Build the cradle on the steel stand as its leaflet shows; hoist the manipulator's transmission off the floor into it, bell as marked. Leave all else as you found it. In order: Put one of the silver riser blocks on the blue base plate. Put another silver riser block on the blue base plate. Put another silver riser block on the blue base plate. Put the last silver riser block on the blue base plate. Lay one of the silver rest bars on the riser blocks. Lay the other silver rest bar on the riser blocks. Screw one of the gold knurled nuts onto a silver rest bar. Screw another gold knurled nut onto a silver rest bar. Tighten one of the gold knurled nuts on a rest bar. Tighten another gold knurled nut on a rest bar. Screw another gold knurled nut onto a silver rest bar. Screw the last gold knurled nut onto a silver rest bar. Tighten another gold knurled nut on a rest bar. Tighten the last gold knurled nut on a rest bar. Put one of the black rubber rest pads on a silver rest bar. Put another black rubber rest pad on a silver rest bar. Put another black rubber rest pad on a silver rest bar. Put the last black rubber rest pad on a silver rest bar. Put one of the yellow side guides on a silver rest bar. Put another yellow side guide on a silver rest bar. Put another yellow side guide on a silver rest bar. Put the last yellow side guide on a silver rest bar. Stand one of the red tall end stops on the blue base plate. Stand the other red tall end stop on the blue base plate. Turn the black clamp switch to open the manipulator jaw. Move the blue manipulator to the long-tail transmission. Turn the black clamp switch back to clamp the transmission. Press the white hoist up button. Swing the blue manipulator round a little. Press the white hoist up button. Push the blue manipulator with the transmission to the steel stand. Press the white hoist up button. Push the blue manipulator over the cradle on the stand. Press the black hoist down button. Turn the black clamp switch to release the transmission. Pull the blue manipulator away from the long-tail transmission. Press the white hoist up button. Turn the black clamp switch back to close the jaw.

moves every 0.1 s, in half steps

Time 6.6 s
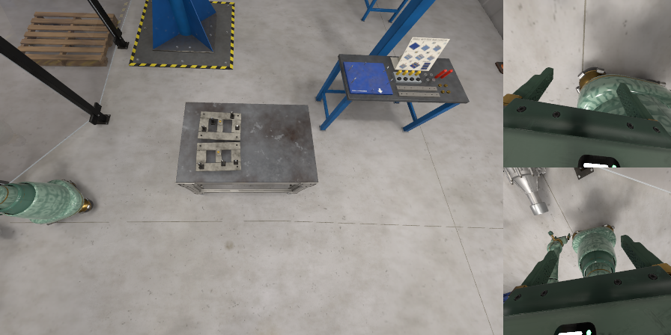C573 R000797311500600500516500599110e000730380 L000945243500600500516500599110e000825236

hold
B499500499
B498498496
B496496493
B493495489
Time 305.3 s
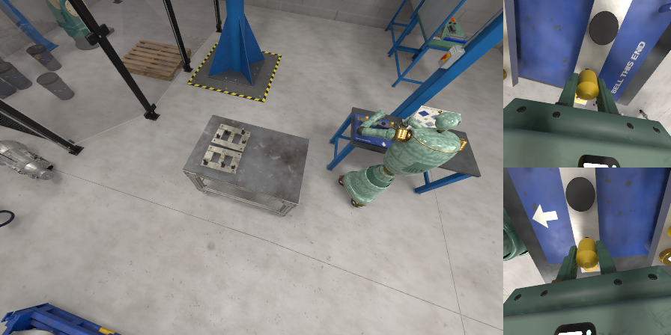C563 R922876557500600500519500598031e982838520 L851876577500600500481500402031e797836532

hold
hold
L500502500
R501502498 L500504500
R501508498 L500508500
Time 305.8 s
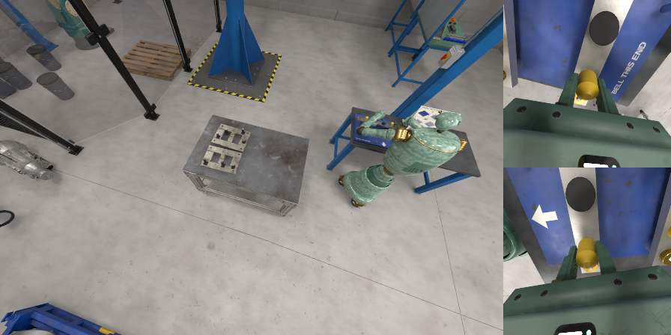C563 R922876556500600500519500598031e982839520 L851877577500600500481500402031e797837531

R500512500 L500512500
R500512500 L501514498
R500512500 L499512497e506514492
R501508498
L500500500
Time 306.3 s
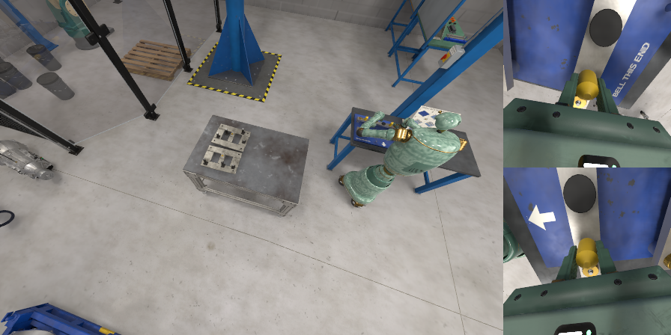C563 R922880556500600500519500598031e982841518 L851880577500600500481500402031e798839530

hold
hold
R500510500 L501512498
R500520500500500500521 L501522498500500500521
R500514500 L500514500
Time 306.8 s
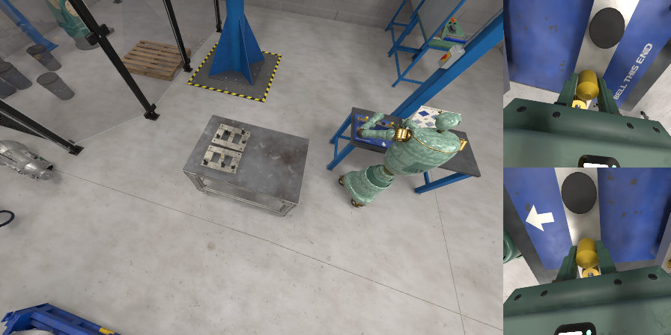C563 R922883556500600500519500598046e981842517 L851883577500600500481500402048e799841529

hold
hold
R500492500 L501492498
R500454500 L501454498
R502414501500502500500 L502416501
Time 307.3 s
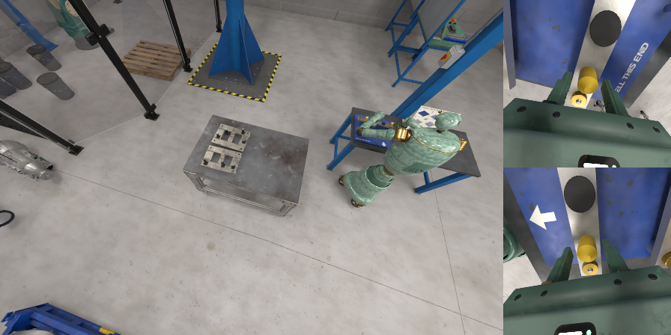C563 R922876557500600500520500598052e982840519 L851876577500600501481501402052e798839530

R513412505502506501500e524438536 L514412502500494500500
R523430512504514502500e529454519 L530428506501486498500
R532458518507524505500 L546456510502476496500
R537482520508530506500 L556480510502468494500
R541496521508534506500 L563494511502466494500e543506527
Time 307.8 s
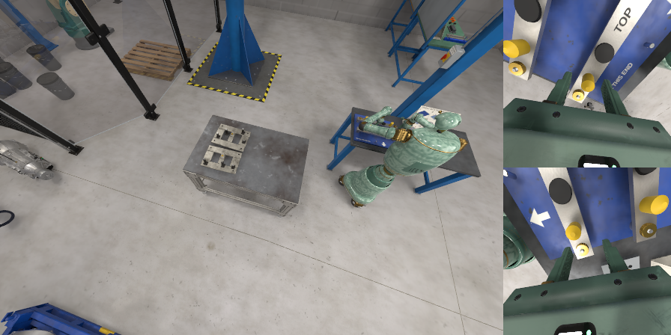C563 R930863561497600507539495592052e991829523 L862863579503600503502503400052e800828541

R546498526510536506500 L566498514502466494500e550510525
R546500526510534506500 L567500515504466495500e550508525
R546500524510534506500 L568500513504466495500e549506523
R546500526510534506500 L566500514505464493500e551506519
R546500526512534507500 L566500514505464493500
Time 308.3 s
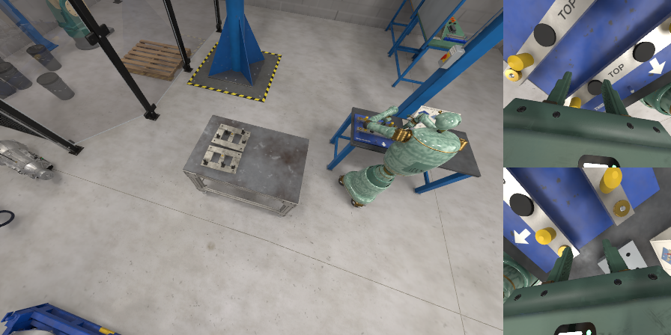C563 R943863568494598518568491573052e999832516 L881864584506600507535505407052e815830548

R548500526512534507500 L567500515505466493500
R548502524510534506500 L566500514505466493500
R546502524510534506500e516512476 L566500514504466495500
R546500524510534506500e514512476 L566500514504466495500
R548498526510534506500 L566500514505464493500
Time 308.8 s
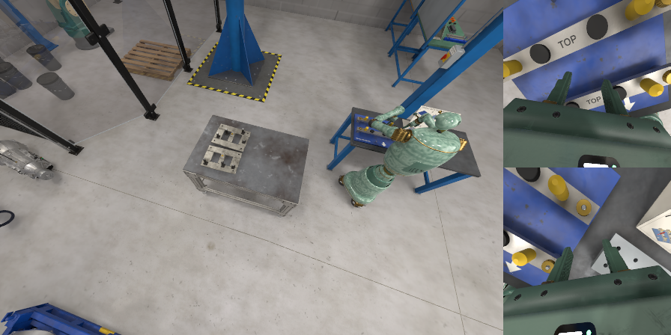C563 R956863576496595529588490545052e999835509 L900864588507599513564505424052e831830553

R548500526510534506500 L566500514505464493500
R548500524512534507500 L566502514505466493500e564502503
R546500524512534507500 L566500514505466493500e564502498
R548500524510534506500 L564500514504466495500
R548500524510534506500 L564500514504466495500
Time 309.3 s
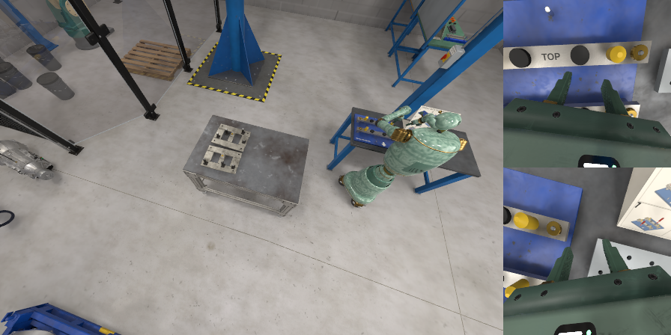C563 R970864583501592539599494513052e999836504 L918864592506598518587504450052e849829553

R548500524510536506500 L566500514505466493500
R548498524510534506500 L566500514505466493500
R548498524511534505500 L566500514505464493500
R545500521511532505500 L559500514506468496500
R528500512507520503500 L536500508503480497500
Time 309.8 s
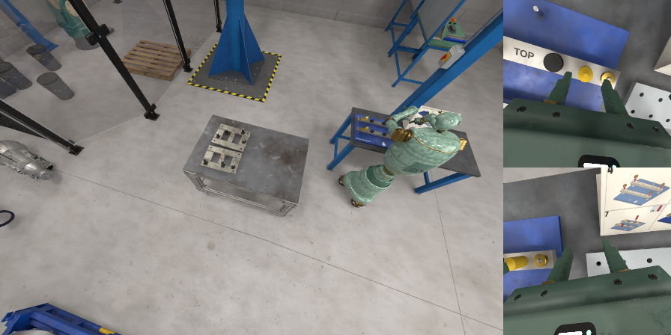C563 R983864589509588546598500481052e999836502 L935865596503597524598502480052e868823551

hold
R498498499
hold
hold
hold
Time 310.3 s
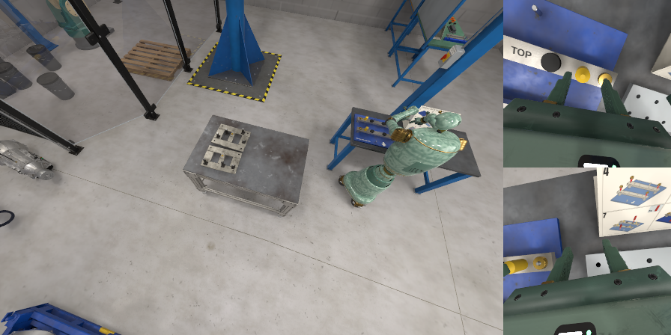C563 R983864589510588547598500480052e999836502 L936865597504597524598501481052e869823551

hold
B500496500
B499491499
B498486499
B498482499
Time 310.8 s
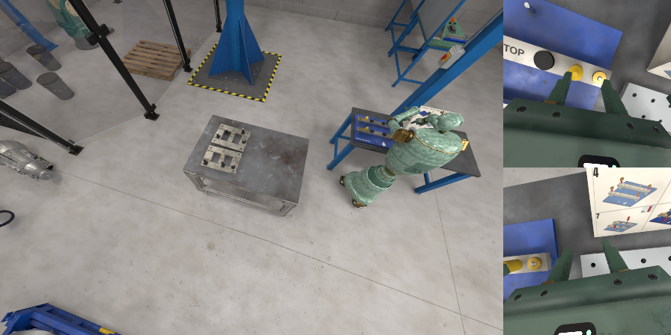C563 R988864588510588547598500480052e999836500 L940865595504597524598500481052e873823550

L501498498 B498478498
B498473498
B497469498
B497465497
B497461497
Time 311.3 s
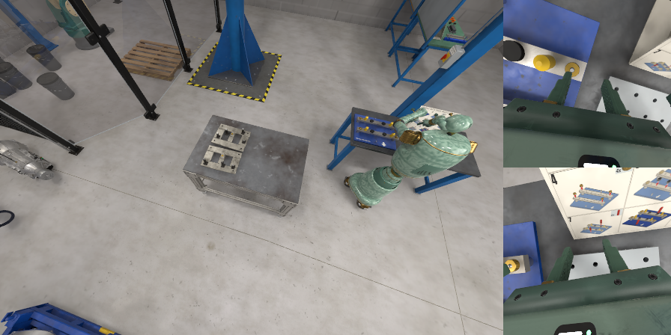C563 R999864582510588547598500479052e999836495 L958865590505597524598500480052e889823546

B496458497
B495455496
B495452496
B495450496
B495447496
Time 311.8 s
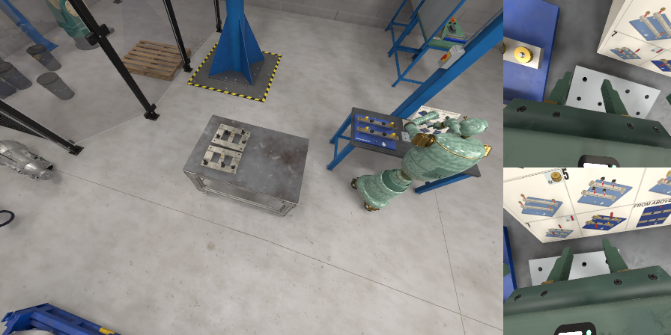C563 R999864573511588547598500478052e999836486 L985865581505597524598500478052e915823538

B495445496
B495444496
B495443496
B495442495
B494442495
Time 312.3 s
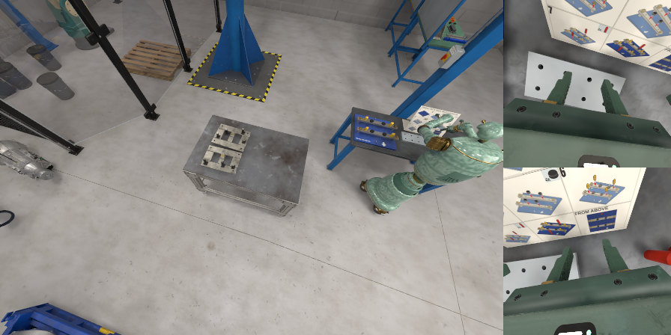C563 R999864562512588546597500476052e999836474 L999865571505597524597501477052e947823529

B494443496
B495443496
B495445496
B495446496
B495446496
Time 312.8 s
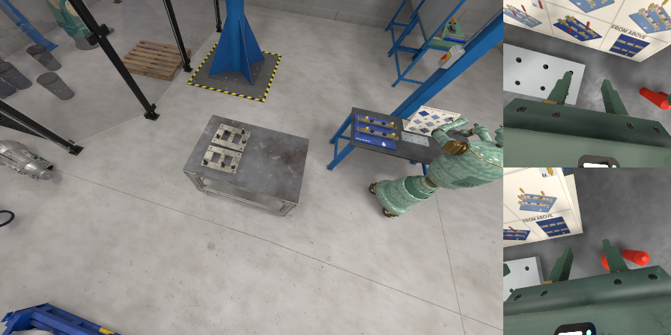C563 R999864550512588546597500475052e999836462 L999865560505597524597501475052e978823519

B495449496
B495451496
B496455496
B496457497
B496460497
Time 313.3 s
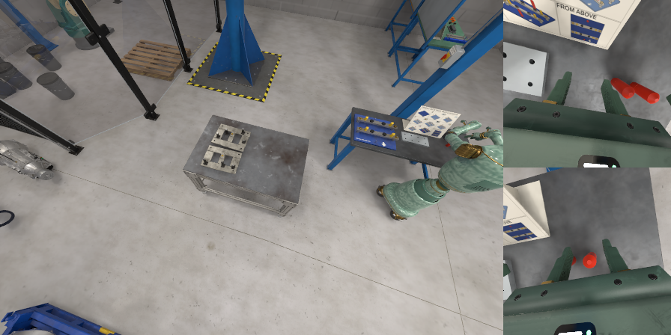C563 R999864540513588546596500473052e999836451 L999865550506597524596501474052e999823510

B496463497
B497468497
B498472498
B498477498
B498480498
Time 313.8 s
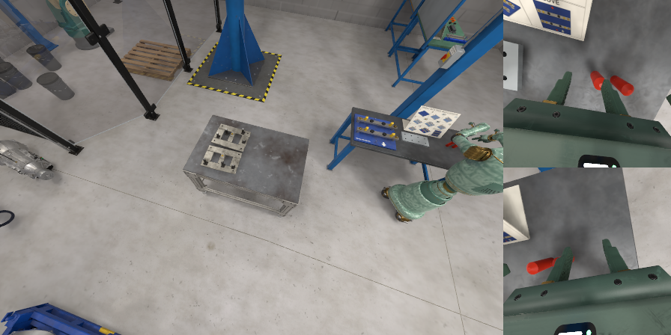C563 R999864533513588546596500472052e999836444 L999865544506597524596501473052e999823504

B498485499
B499490500
B500494500
hold
hold
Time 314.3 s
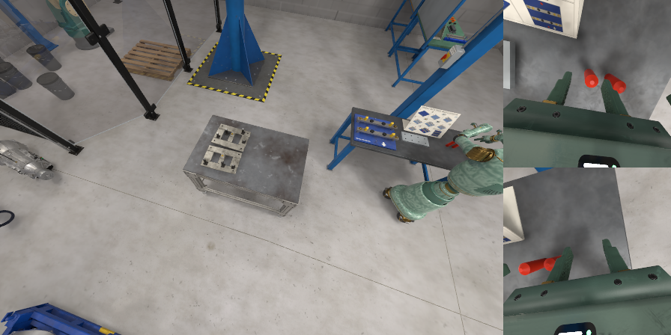C563 R999864531513588546596500472052e999836442 L999865543506597524596501473052e999823502

hold
L507536494
L514574488
L516588487503500499500
L513584490
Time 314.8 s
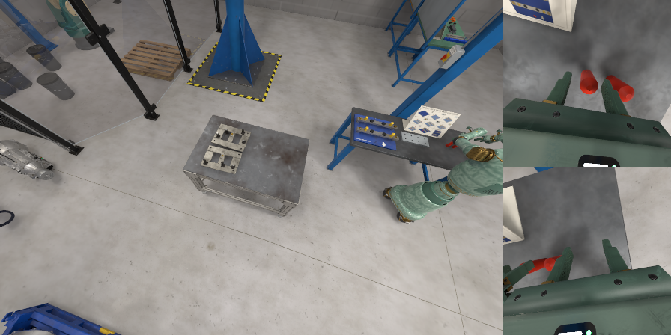C563 R999864531514588546596500472052e999836442 L999880541506597524596501473052e999827499

L508574492
L504560495
L502542496
L500522500
L500508500
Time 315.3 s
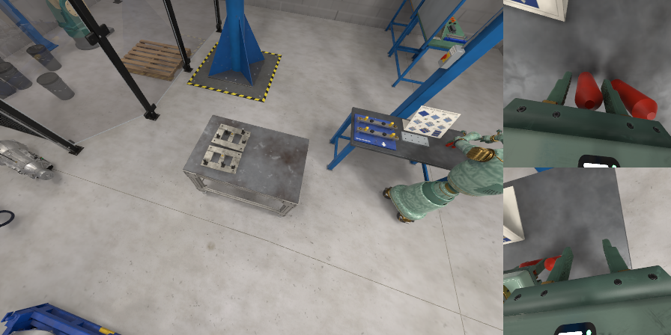C563 R999864531514588546596500472052e999836442 L999893540506597525596501473052e999830495

hold
hold
L500500500500500500460
L500500500500500500460
L500498500500500500460
L498498499500500500490
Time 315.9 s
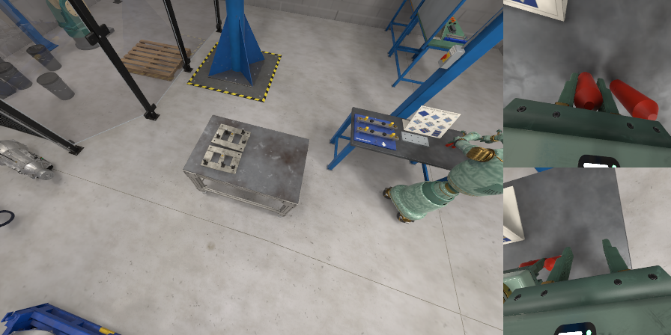C563 R999864531513588546596500472052e999836442 L999893540506597524596501473031e999830495

L499490497500500500490
L499456497500500500490
L500416500
L500398500e487472525
L498398499e492466525
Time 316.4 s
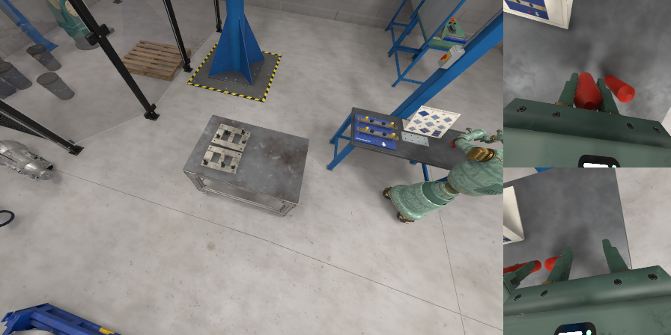C563 R999864531513588546596500472052e999837442 L999878540507597525596500473031e999827498

L485400505
R493498501 L469410511
R461498510 L442436519
R430498518 L419462527
R415498523 L407486531
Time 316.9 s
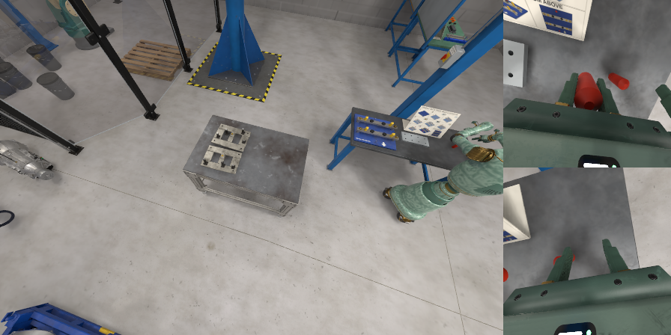C563 R999864534513588546596500472052e999838446 L999858544507597525596500473031e999824506

R412498524502500501500 L402500533
R413498522 L403504531
R418498520 L410506530
R452498512 L445502518
R486498503 L481500505
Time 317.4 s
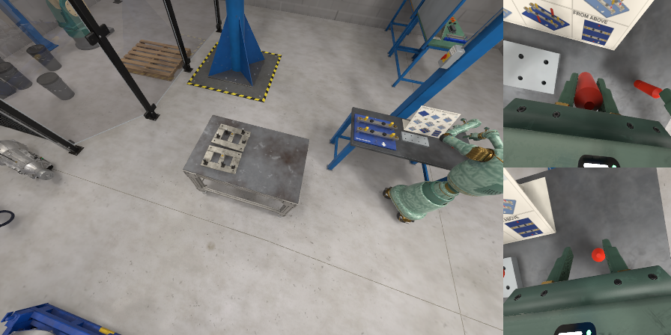C563 R999864540514588546596500472052e999839457 L999858552507597524596500473031e999827509

hold
hold
hold
hold
R507538494
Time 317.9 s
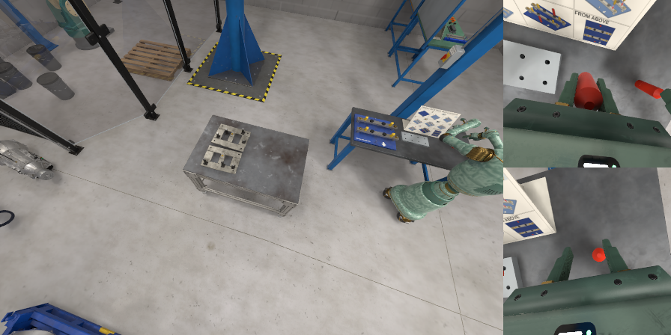C563 R999864539513588546596500472052e999839457 L999858552506597524596500473031e999827509

R513576490
R515586489
R514584488
R508572490
R504560495
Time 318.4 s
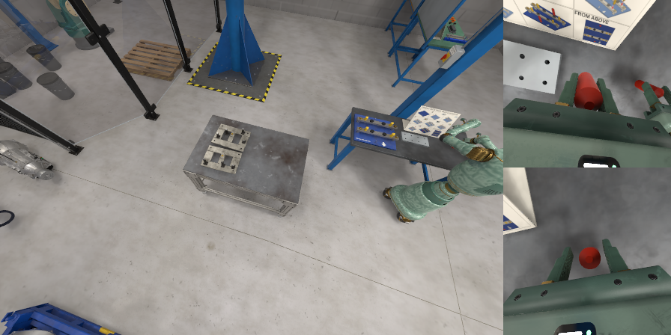C563 R999885537513588546596500472052e999846449 L999858551506597524596501473031e999827509

R501542498
R501524498
hold
hold
R498500499
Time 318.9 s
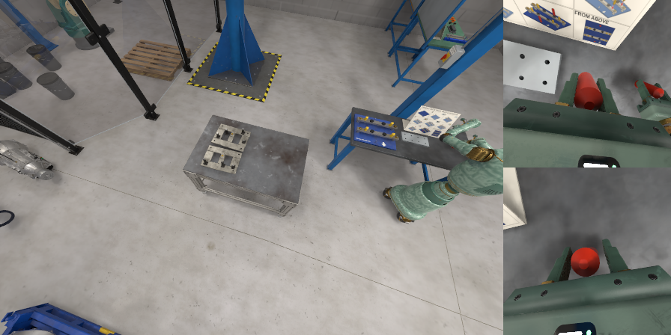C563 R999892537513588546596500472052e999847447 L999858552506597524596501473031e999827509

R498500499500500500460
R498498499500500500460
R501498498500500500460
R501498498500500500490
R500474500500500500490 L504500474
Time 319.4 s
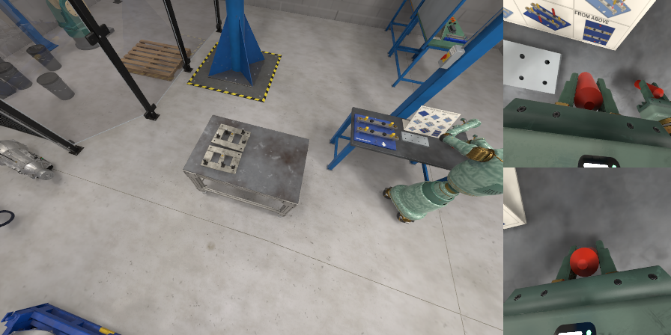C563 R999892537513588546596500472031e999847447 L999858552506597524596501473031e999827509

R500434500500500500490e512482512 L516500431
R500406500e516474518 L524498402
R501398498 L525498393498500499500
R505400493 L525500393
R514404486 L527500394
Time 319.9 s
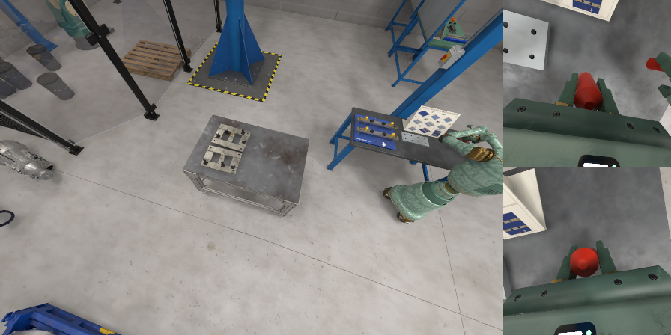C563 R999869536513588547596500473031e999842452 L999859527507597525596500473031e999829508

R531422472 L528500392
R554446453 L528498390
R568476440 L528498392
R573496433 L526500392e549462507
R557504446 L518500416e543462507
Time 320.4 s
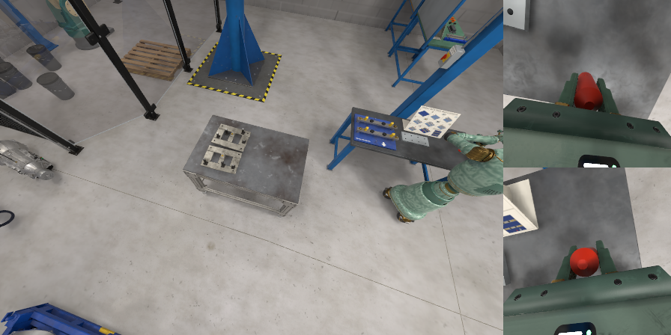C563 R999857523513587547596500473031e999838441 L999859498507597525596500473031e999822510

R526502474 L508498460e520478504
hold
hold
hold
hold
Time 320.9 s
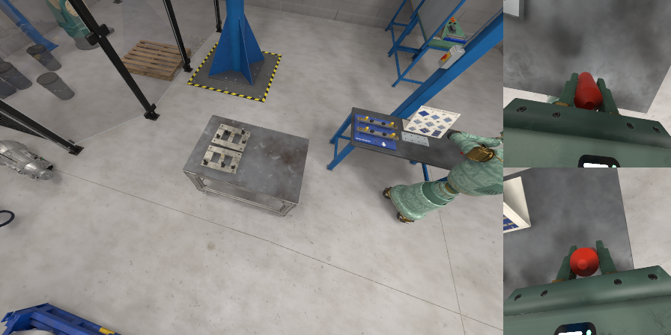C563 R999857520513588546596500473031e999837438 L999859493507597524596500473031e999819510

hold
R501500498 L501498498
R502500496
hold
hold
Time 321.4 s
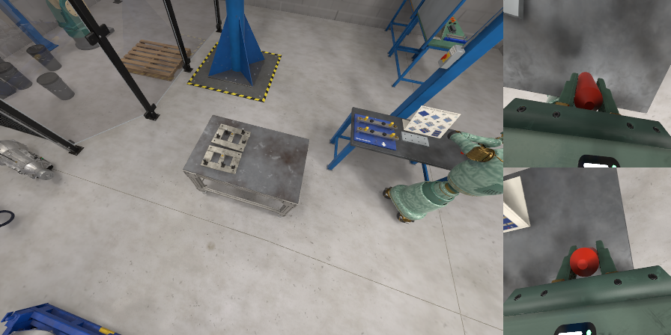C563 R999858520513588546596500473031e999837437 L999859493507597524596500473031e999819510

hold
B500501501
B502506503
B504512505
B505519508
B506526512
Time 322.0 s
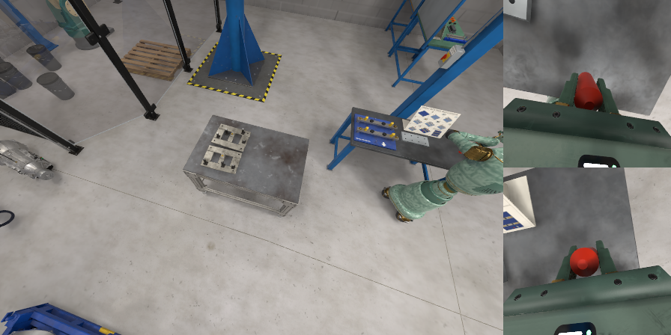C563 R999858524512588547597500474031e999837442 L999859496506597524597500474031e999819512

B508532515
B509537517
B511543519
B512548521
B513552524
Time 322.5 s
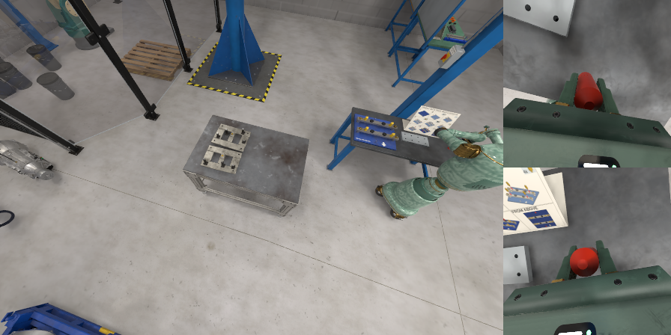C563 R999858541509588547598500481031e999837460 L999859509505597524598500481031e979819520

R498498499 B514556526
B515561527
B515563528
B515565530
B516568531
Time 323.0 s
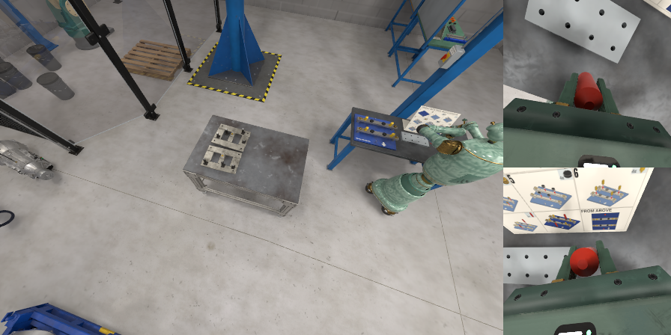C563 R999858562504588548600500491031e999837486 L999859525502597525600500492031e936819528

B517569531
B517569531
B516569531
B516568530
B516567530
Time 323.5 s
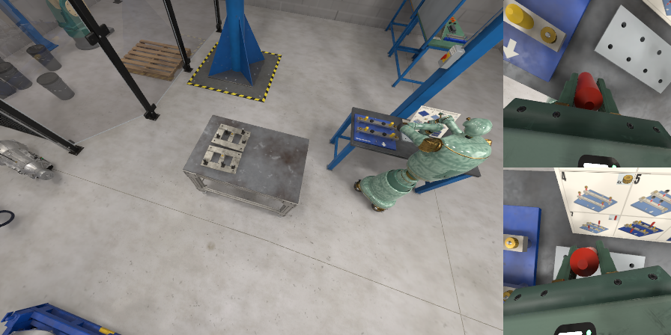C563 R999858580498588548600500504031e999837510 L957859537499597525600500504031e886819533

B515563529
B515562528
B514558526
B513554524
B512549522
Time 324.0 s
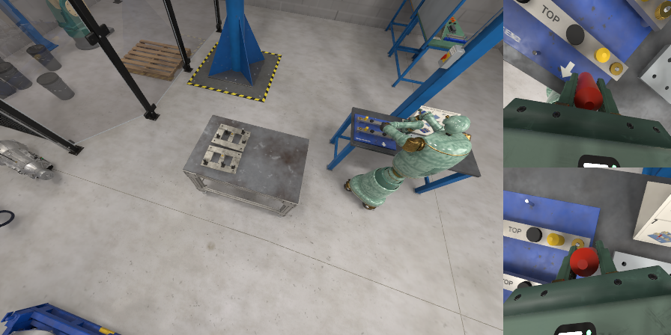C563 R953858591493588548599500514031e999837526 L913859543497597525599500514031e844819531

B511546521
B510539518
B509534515
B507528513
B506522510
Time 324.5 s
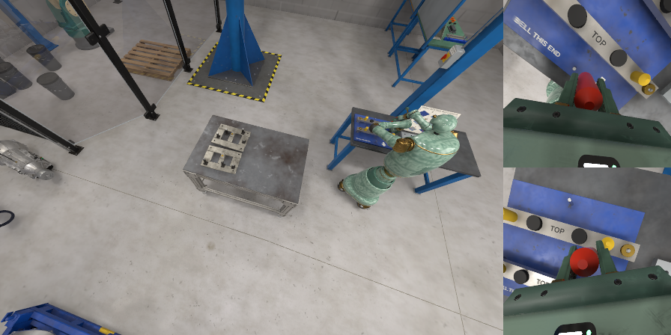C563 R922858595490588547598500521031e985837534 L885859545495597524598500521031e817819528

B504515507
B502508504
hold
hold
hold
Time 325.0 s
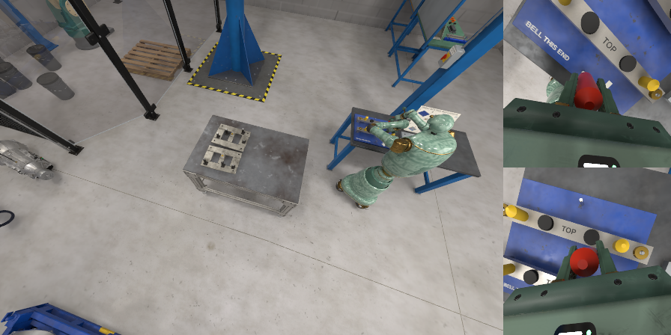C563 R916858595489588547598500522031e980837536 L879859545495597524597500522031e811819527

hold
R491508533 L499534497
R482516568 L498566495
R477520581 L497568497e500564468
R478518580 L497558497
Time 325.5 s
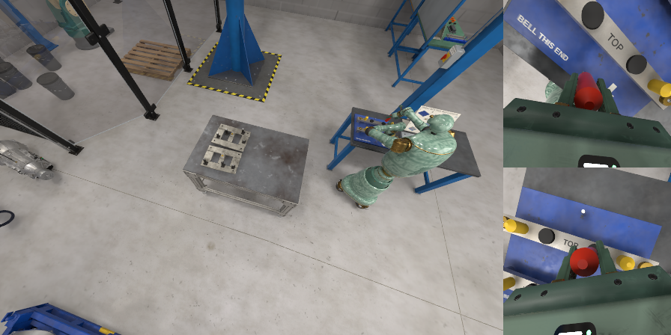C563 R913861608490588546598500522031e972837540 L879870544495597524598500522031e811829522

R480516578 L500552496
R480516578 L501546498
R478516580 L500528500
R478518578
R484528560
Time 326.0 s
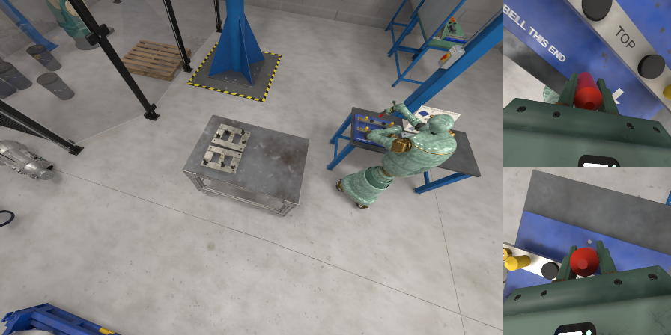C563 R907867630489588546598500522031e956832548 L879880544495597524598500522031e811836518

R491540537
R497546518 L501498498
R498546506
R498528499
R499508497
